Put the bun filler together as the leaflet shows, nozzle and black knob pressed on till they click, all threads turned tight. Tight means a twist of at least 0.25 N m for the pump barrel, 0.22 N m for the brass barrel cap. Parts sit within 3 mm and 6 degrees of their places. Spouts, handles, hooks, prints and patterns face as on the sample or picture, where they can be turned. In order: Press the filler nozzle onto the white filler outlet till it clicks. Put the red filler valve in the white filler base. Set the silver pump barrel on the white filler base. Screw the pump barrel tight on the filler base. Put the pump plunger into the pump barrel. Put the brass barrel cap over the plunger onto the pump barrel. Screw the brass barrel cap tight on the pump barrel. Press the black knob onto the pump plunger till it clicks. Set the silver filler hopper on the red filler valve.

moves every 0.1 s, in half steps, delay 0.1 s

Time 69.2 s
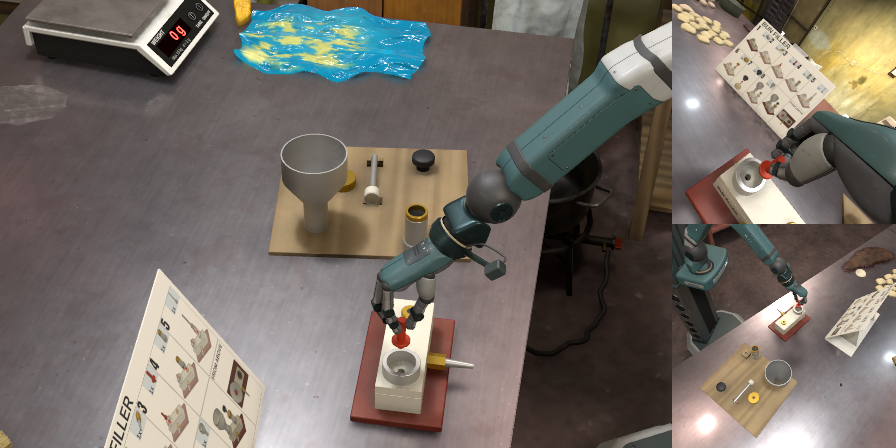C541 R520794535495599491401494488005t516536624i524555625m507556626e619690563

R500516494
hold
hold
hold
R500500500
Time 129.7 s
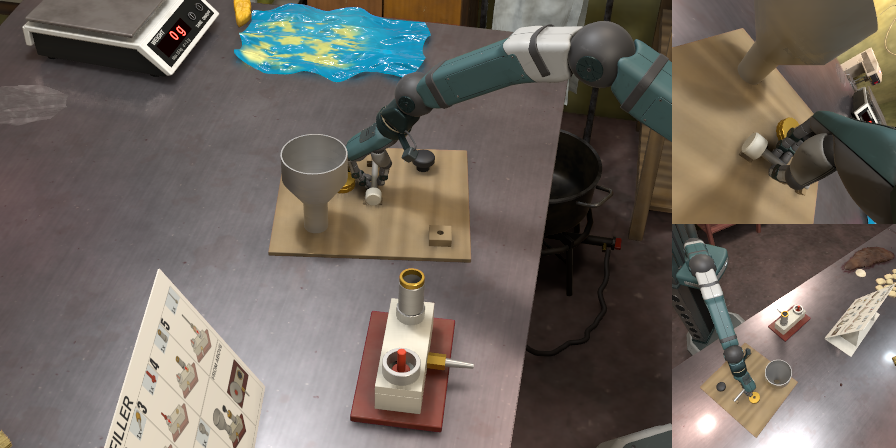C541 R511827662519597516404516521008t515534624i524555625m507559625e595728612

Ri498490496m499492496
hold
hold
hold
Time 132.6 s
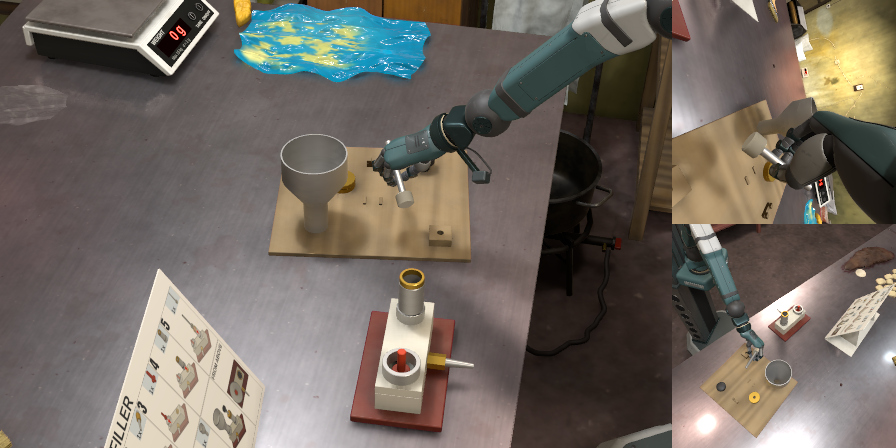C541 R521801631485586548402492483007t515535624i524555625m506558624e615695591

R504472425520474514500
R504472425520476516500
R506472424520476516500
R506472424520476516500
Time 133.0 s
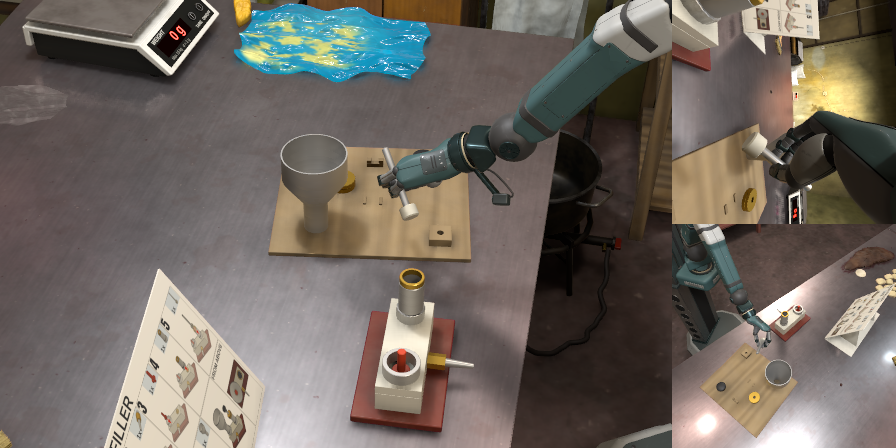C541 R522795615465575557408485464007t515535624i524555625m506558624e619690584

R504472425521476518500
R504472425521476518500
R504472425521478518500
R506472424522478520500
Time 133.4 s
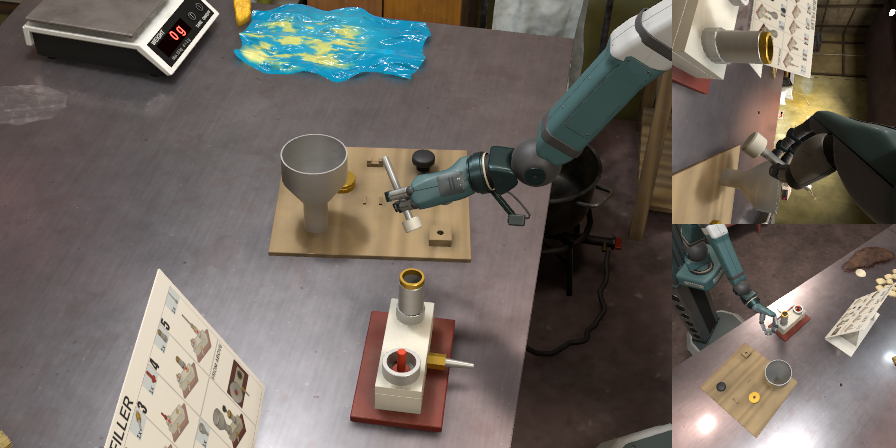C541 R522788600446559560418481446007t515535624i524555625m506558624e623688579

R506474424520478521500
R504474425520478521500
R504472425520480521500
R505472422520480523500
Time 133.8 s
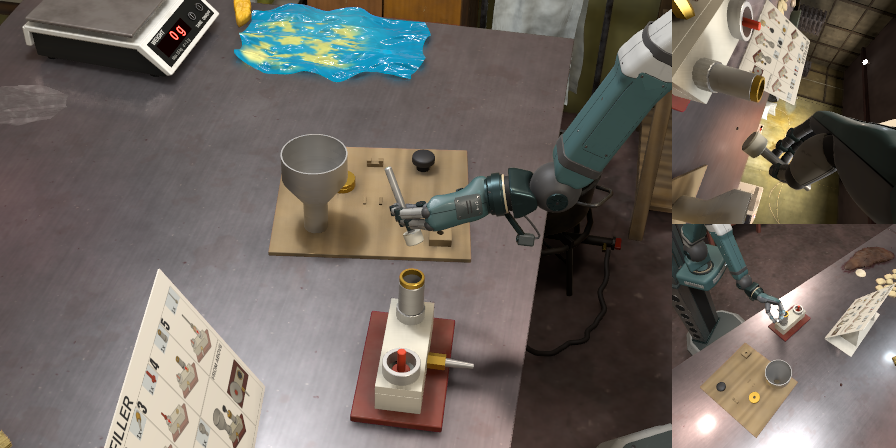C541 R522782584429540558431479430007t515535624i524555625m506558624e623687574

R506472424518480523500
R508478430516482522500
R509486438515486520500
R506504460511490513500
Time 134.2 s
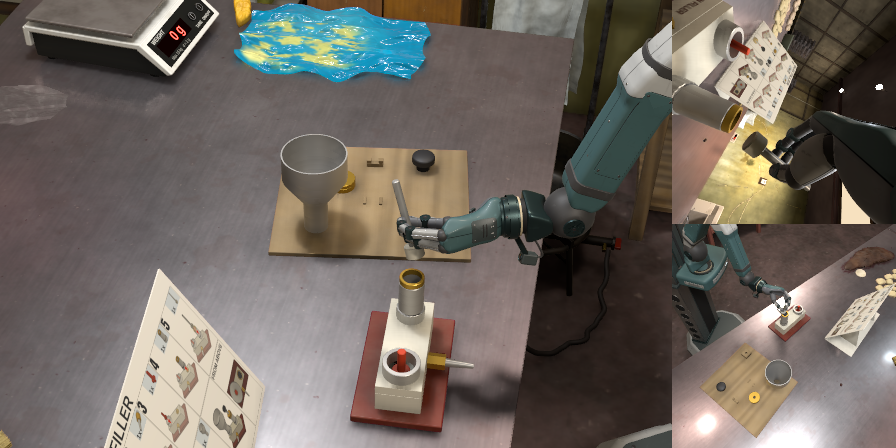C541 R524775567416518551446479418007t515535624i524555625m506558624e621688568

R502518480504496507500
R500514494
hold
R502500499
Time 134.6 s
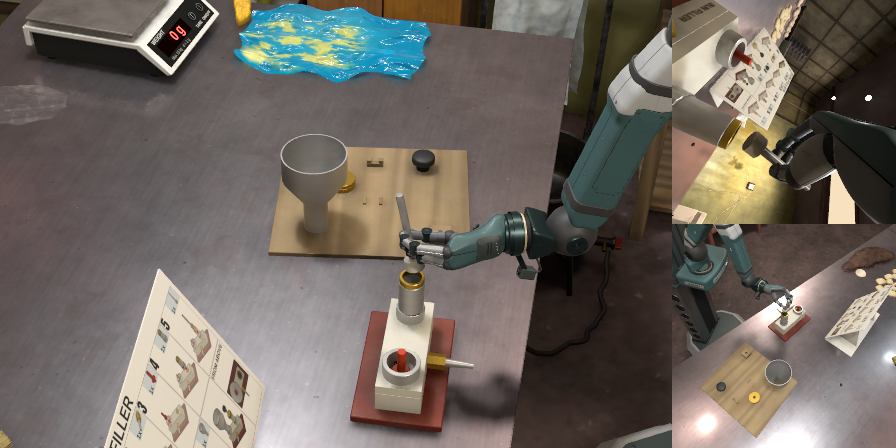C541 R524778565414514549449479417007t515535624i524555625m506558624e617691567

hold
hold
R500498500
hold
Ri498491497m500492497
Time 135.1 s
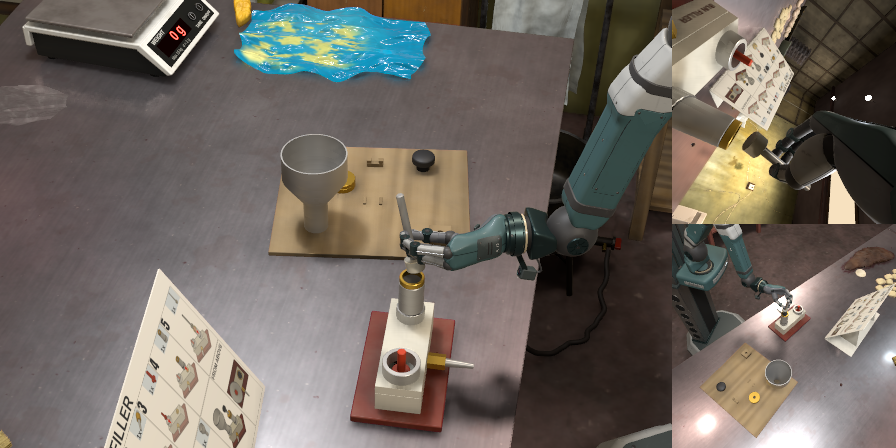C541 R524778564414514549449479417007t515535624i524555625m506558624e617691567

hold
hold
R500502500
R499506498501500502500
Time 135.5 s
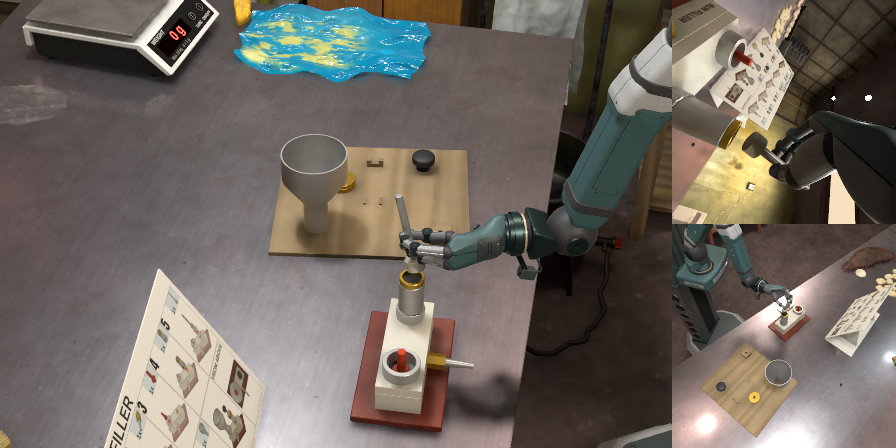C541 R524778564414514549449479417007t515535624i525555626m507558625e617691567

R499510498
R500512500503500501500
R500510500503500501500
R500510500
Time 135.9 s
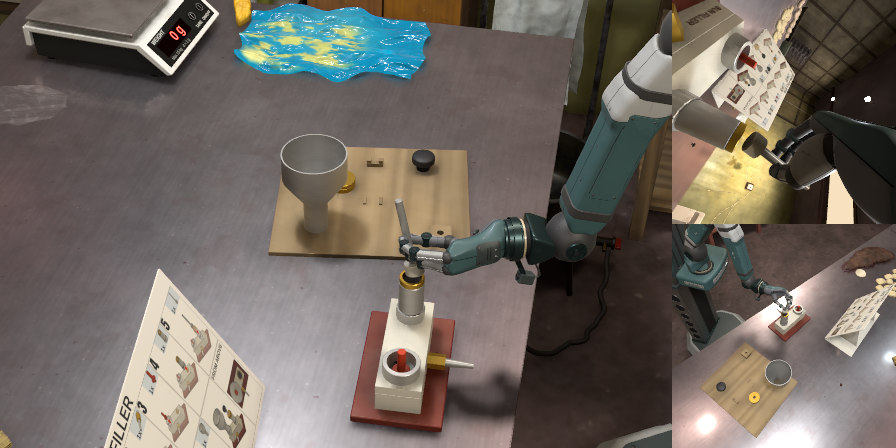C541 R524780564414513549449479417007t515535624i525555626m507558625e614692567

R500510500
R497508503501500502500
R494504506503502503500
R497502503506500506500
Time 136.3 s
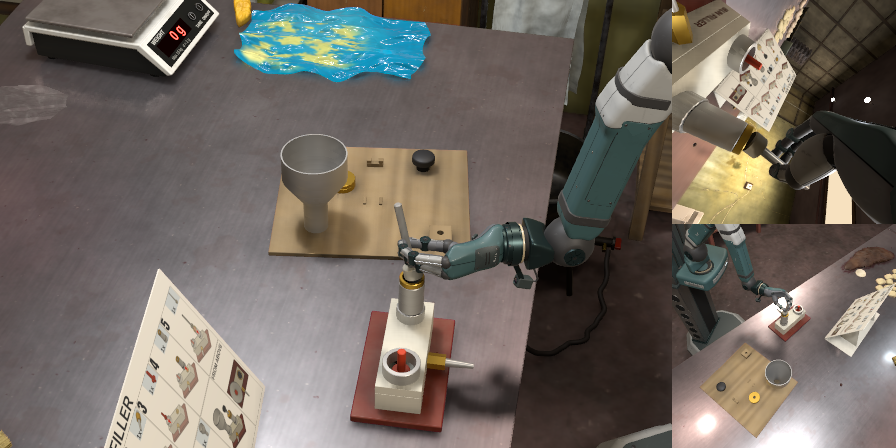C541 R523782565414512550449479417007t515535624i525555626m507558625e612694567

R504502499510500511500
R509504495513500514500
R508508493516500516500
R506508494515500514500
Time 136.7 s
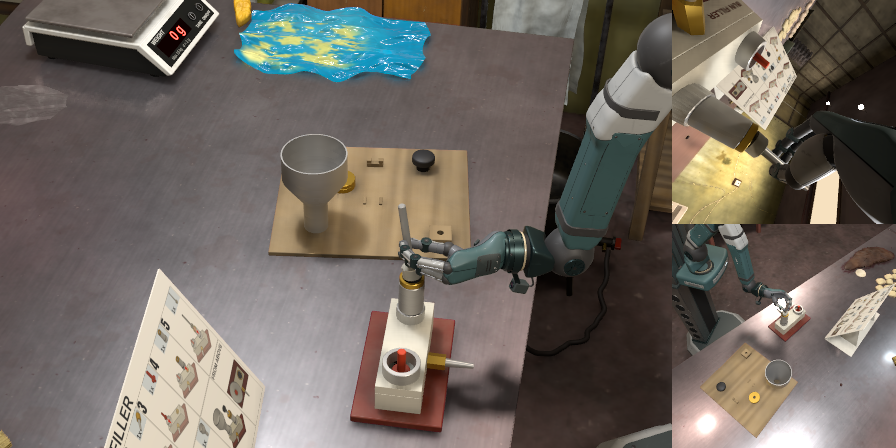C541 R524783564414498550451482415006t515535624i525555626m507558625e606699565

R506508494513500513500
R506508494510500511500
R506510494508500510500
R507508496507500508500
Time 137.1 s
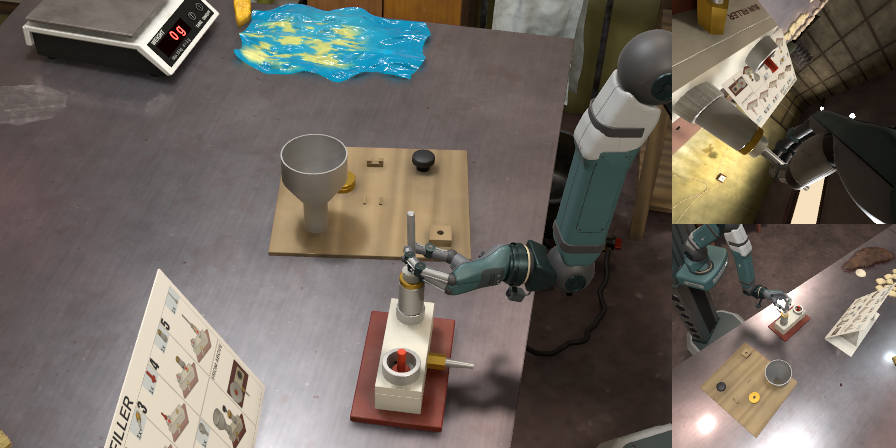C541 R525784563414488550452485414006t515535624i525555626m507558625e602703564

R505504496506500504500
R502502499
hold
hold
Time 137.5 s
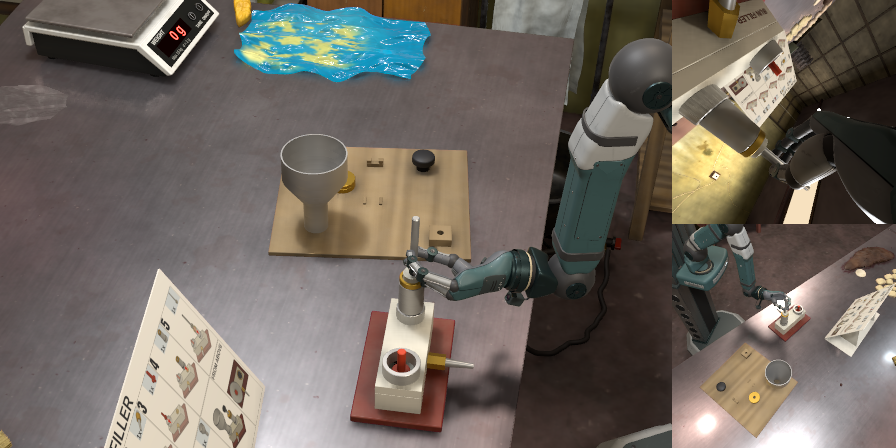C541 R526785562415484549452486413006t515535624i525555626m507558625e599706564

R502504499503500503500
R504508499506500504500
R502520499505500503500
R500528500
